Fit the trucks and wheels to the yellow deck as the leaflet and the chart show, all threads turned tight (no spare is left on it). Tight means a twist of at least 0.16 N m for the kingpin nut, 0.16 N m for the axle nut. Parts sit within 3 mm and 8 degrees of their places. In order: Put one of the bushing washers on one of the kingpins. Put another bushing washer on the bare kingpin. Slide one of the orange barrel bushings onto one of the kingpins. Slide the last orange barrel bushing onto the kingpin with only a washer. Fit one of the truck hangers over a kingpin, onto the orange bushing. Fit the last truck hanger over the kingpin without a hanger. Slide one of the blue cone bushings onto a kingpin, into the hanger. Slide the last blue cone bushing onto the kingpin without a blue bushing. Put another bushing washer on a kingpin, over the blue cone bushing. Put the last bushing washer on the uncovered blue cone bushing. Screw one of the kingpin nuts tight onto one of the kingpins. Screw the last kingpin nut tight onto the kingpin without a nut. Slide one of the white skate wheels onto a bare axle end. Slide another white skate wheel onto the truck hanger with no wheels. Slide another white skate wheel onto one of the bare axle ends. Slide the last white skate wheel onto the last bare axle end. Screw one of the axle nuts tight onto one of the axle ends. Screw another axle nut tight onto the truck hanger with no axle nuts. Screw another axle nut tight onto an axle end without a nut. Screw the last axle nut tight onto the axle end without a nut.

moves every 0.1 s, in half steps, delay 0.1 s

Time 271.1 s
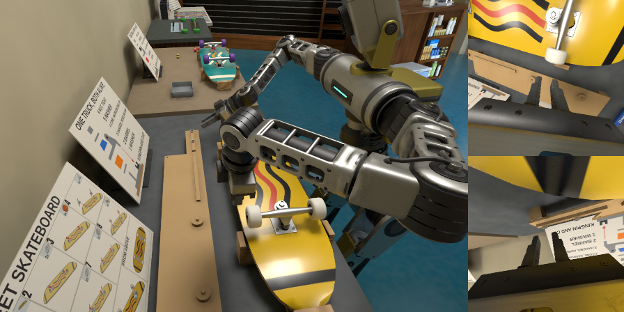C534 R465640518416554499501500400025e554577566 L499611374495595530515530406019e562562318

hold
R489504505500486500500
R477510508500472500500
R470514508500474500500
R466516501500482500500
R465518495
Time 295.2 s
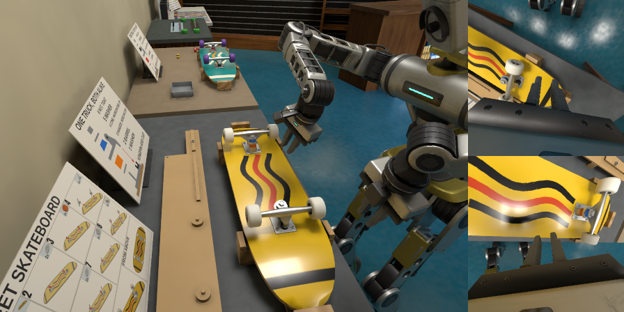C534 R537617436478592531448462576019e545551489 L566611358489595528535530411019e639562317

R480476518501478498500 L518502456484524501500
R463476535504458498500 L526502431476536500500
R446486550508442496500 L533502418472544498500
R433496561511428495500 L533502418472546495500
R427502566512420496500e513510590 L529504423475542495500
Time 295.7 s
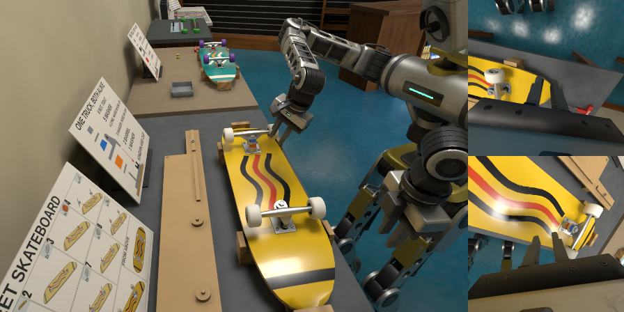C534 R528613444470592526424461552024e545550499 L572611343495599513507513401019e643563316

R425504570517416500500e521506592 L522502440479534495500
R424504571520416502500 L517500458486524495500
R427504571522418503500 L509500480492512497500
R427506571524418504500 L503500492
R425504570526418508500
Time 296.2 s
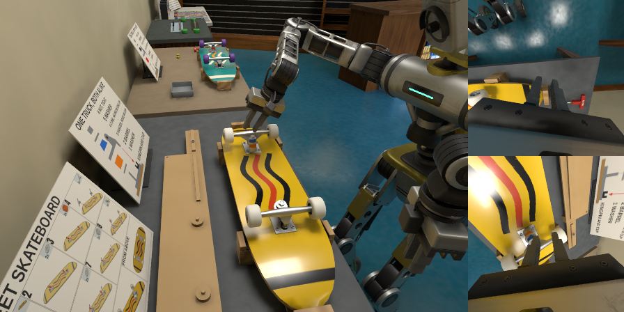C534 R508614463455589512411458480024e551554523 L577612331500600500485500401019e647563315

R425504570529420510500e536518564
R425502570531422514500e538514558
R426502568533422516500
R427502571535424517500
R425504570538424519500
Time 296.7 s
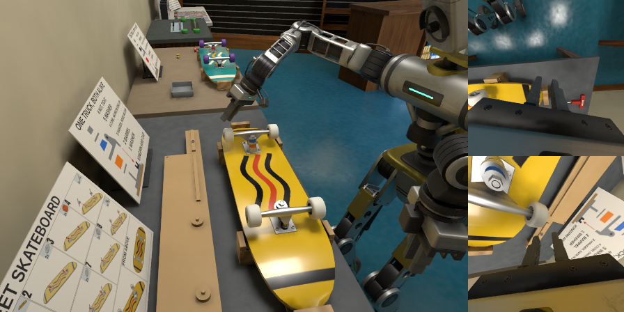C534 R488615481442582498455466417024e560559540 L577612331500600500485500401019e647563315

R426504568540426523500
R430508566539432525500
R440526556534442521500
R452548542527456517500
R470572523515474510500
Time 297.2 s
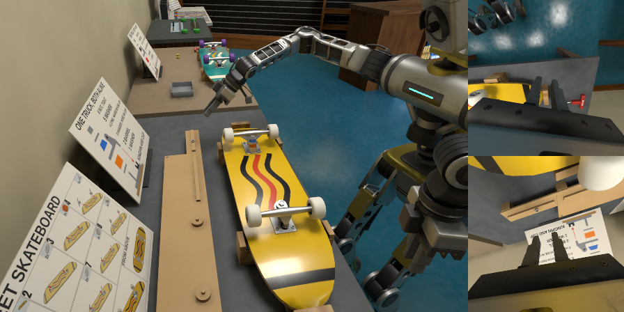C534 R471618497433573486511492401024e565565546 L577612331500600500485500401019e647563315

R484584509507490505500
R493576500502498501500
R498556496
R499528497
hold
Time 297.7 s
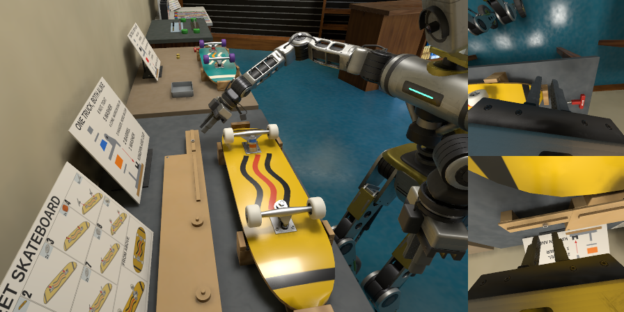C534 R466636500431571484523500403024e562570543 L577612331500600500485500401019e647563315

R500500500
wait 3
R483512496500508500500
R467526492500514500500
R459534489500514500500
R460532492
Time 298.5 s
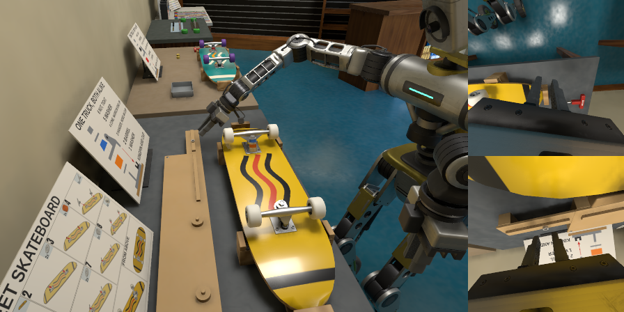C534 R463640499431571487518500402024e558571539 L577612331500600500485500401019e647563315

R467526494500504500500
R476520496
R487510498
hold
hold
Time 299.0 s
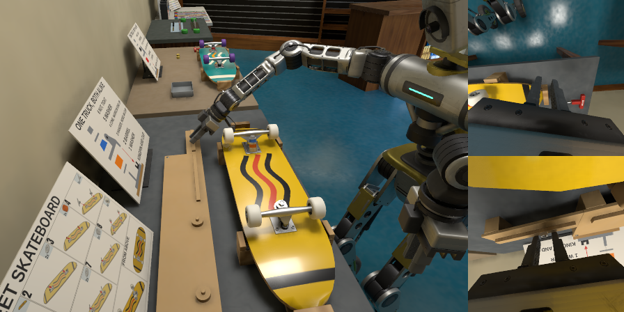C534 R456646498430571490514500401024e552574531 L577612331500600500485500401019e647563315

hold
R500500500500500500476
hold
hold
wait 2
R500490500
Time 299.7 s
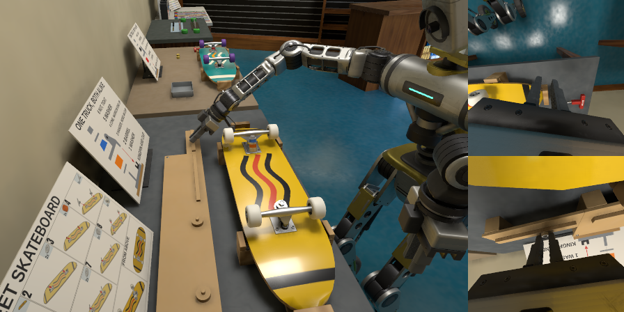C534 R455646498430571490514500401012e552574531 L577612331500600500485500401019e647563315

R500474500
R500444500
R501420498
R507404493496504499500
R516404484491510499500
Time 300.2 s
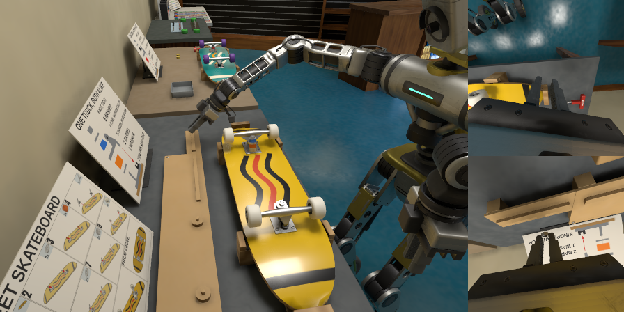C534 R456633498430571490514500401012e554570534 L577612331500600500485500401019e647563315

R535426461476522496500
R555456438463534494500e514482515
R570480424454544493500
R577488417450548492500
R579492414448548491500
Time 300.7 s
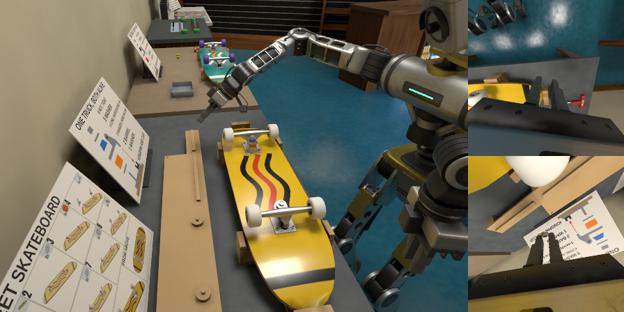C534 R469618484430571489485471406012e558565538 L577612331500600500485500401019e647563315

R579492414446548490500
R579494414446550490500
R579494414446550490500e481496475
R579492414446550490500
R578490413446550490500
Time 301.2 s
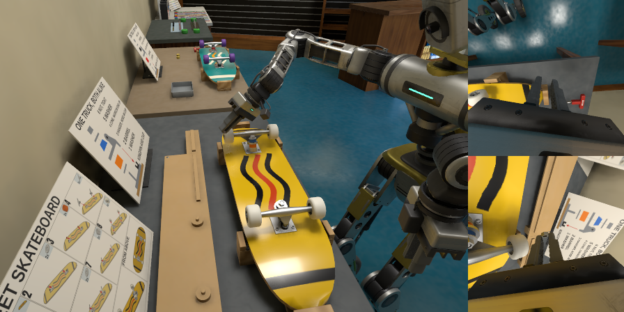C534 R490616461430570486447436445012e556566535 L577612331500600500485500401019e647563315

R579492414446548487500
R579492414446548487500
R579492414448550488500e465506432
R579492414449550486500e465508420
R579492414447548485500e471512409
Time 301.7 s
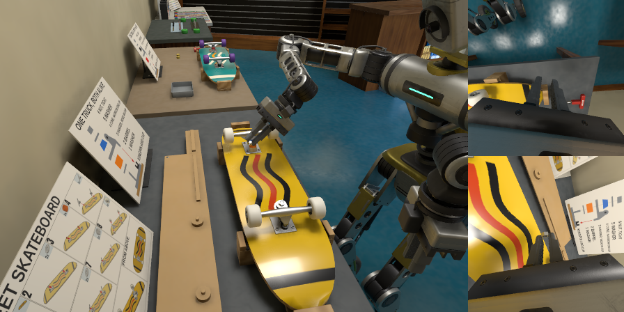C534 R509614440431570483429430502012e547567521 L577612331500600500485500401019e647563315

R579494414447548485500e474516407
R579492414446550487500
R579490414449550486500
R579490414447548485500
R579492414447548485500e506528390
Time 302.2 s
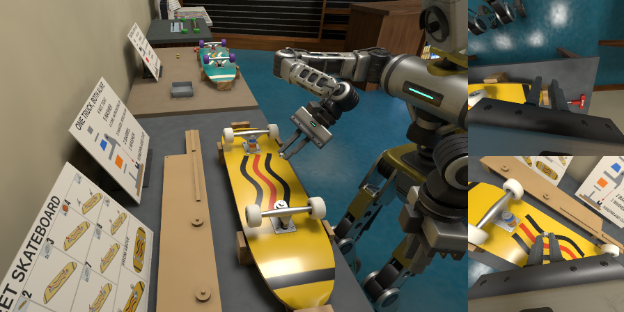C534 R532611415431570481439458567012e541572494 L577612331500600500485500401019e647563315

R578492415447548485500e516500385
R578492415448548484500e526474389 Le500504500
R576498419451546483500e532468398
R568506426454542485500e538464410
R548534448468530490500e532476437 Le503500499
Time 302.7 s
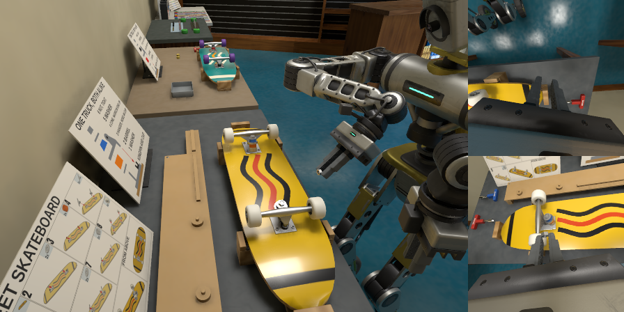C534 R551610394432570478469500595012e546571465 L577612331500600500485500401019e647563315

R528558471480516494500e518504464
R511558488e509518484
R505552496497502498500e503524492 Le503504499
R498528499
hold
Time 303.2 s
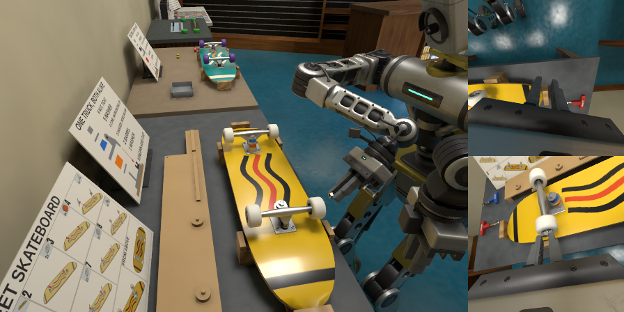C534 R559622387432569477484517597012e551572455 L577612331500600500485500401019e647563315

hold
hold
hold
R500518500
R499534497500498500500
R499538497
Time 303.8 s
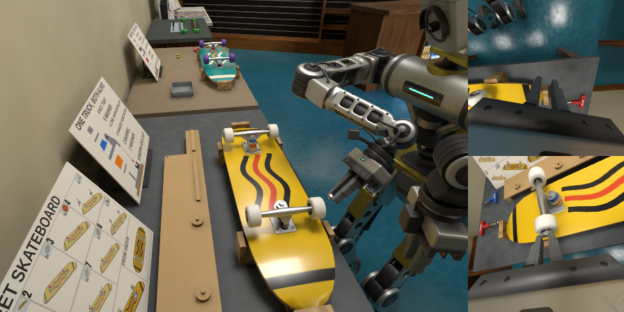C534 R558624387432570477485517597012e551573455 L577612331500600500485500401019e647563315

R499530497
R494518498
R490506498
R487502498
R488500499
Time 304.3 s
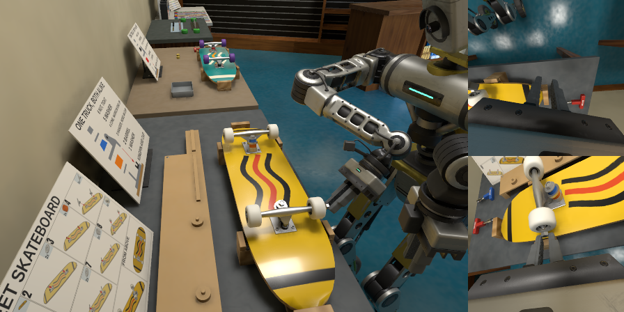C534 R557631386432570476484517597012e551577455 L577612331500600500485500401019e647563315

R493500500
hold
hold
hold
R500500500
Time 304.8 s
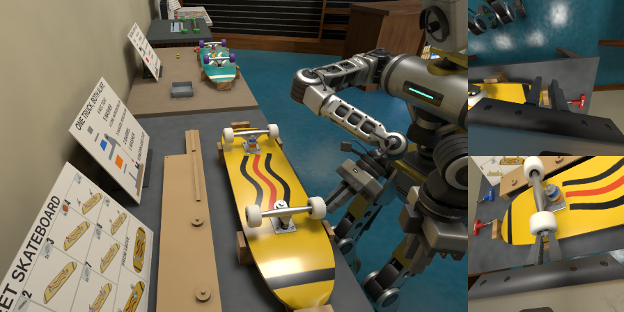C534 R555631386432570476484517597012e551577455 L577612331500600500485500401019e647563315

R497500501
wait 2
R498500499484500499500
R498500496465502495500e484512533
R498500496450502492500
R498500496444500490500
R498498496441500491500e481540560
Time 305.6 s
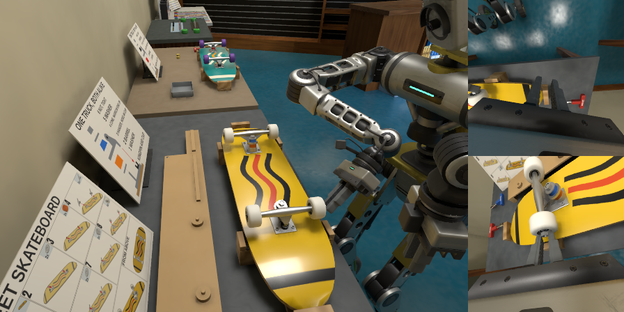C534 R555630385434566465485534593012e548579462 L577611331500600500485500401019e647561315

R499498497444500490500e488550555
R499498497455500491500e497566554
R499500497469500493500e504564544
R503500499483502496500e507546525
R506500502
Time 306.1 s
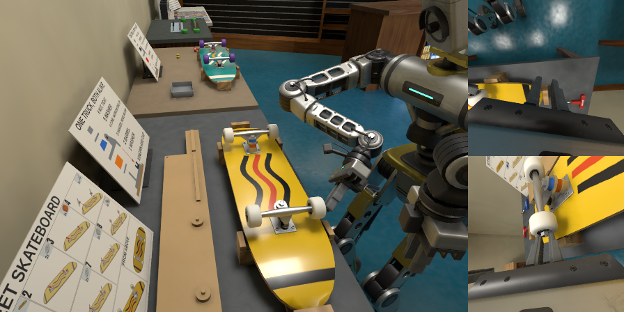C534 R555630384439547436489575565012e545593476 L577612331500600500485500401019e647563315

R506500502500500500500
hold
hold
R500500500500500500500
hold
hold
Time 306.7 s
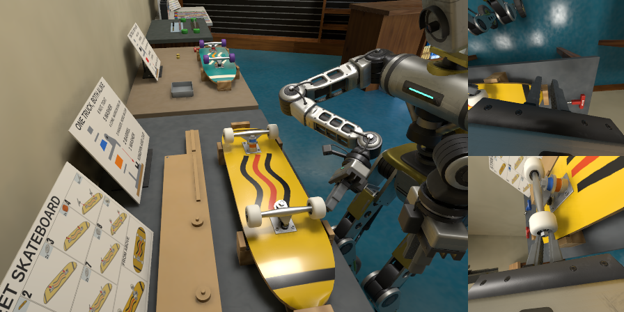C534 R555630384439545435489577563012e546596477 L577612331500600500485500401019e647563315

hold
R502500501500500500510
R502500501500500500504
R502500501505496496500
R500502500516484487500
R498502499527472475500
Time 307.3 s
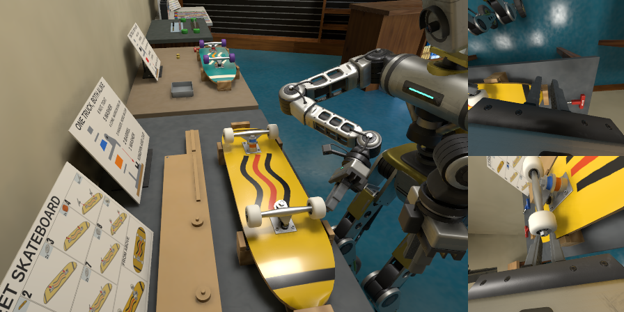C534 R556630385441548435489575565016e546596477 L577612331500600500485500401019e647563315

R499502502538462463500e486470541
R499500502542458456500e494494533
R500500500546458451500e503514502
R501500498549462446500e509518465
R505514489539470454500
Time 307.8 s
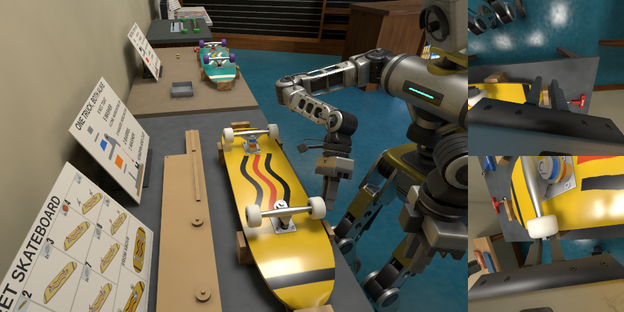C534 R555630385487584447487551585016e544591484 L577612331500600500485500401019e647562315

R508538474517484475500
R507546473
R500538493500498500500
R497502518
R495460535
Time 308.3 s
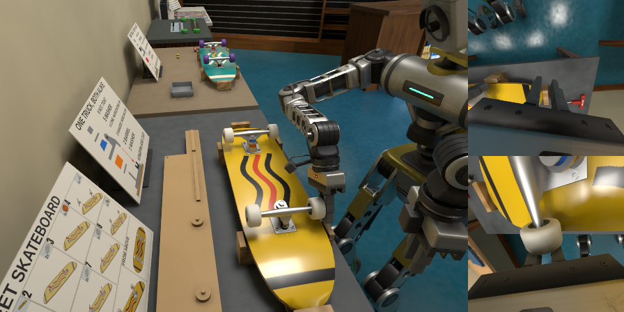C534 R556637382507590458485543589017e546596476 L577612331500600500485500401019e647562315

R494446533
R498464510
R501504484
R505546465
R506558470
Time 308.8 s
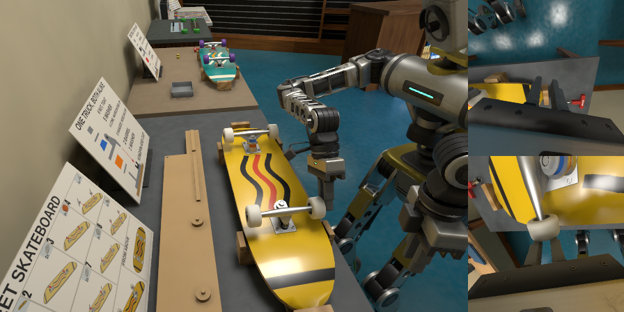C534 R555631384507591458485542590018e545592478 L577612332500600500485500401019e647562315

R502544490
R497502518
R494458537
R494446533
R496464509
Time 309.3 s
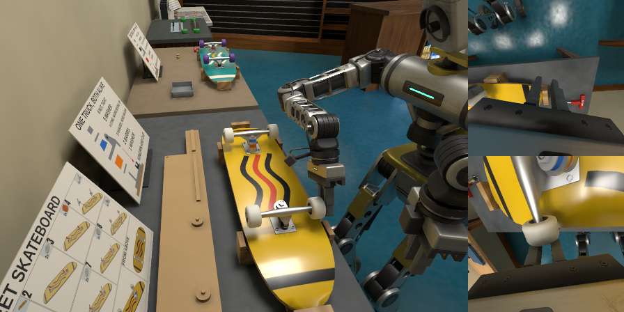C534 R556633384507590458485543589018e545595478 L577612331500600500485500401019e647562315

R501502484
R505544465
R507558469
R501542491
R497502518
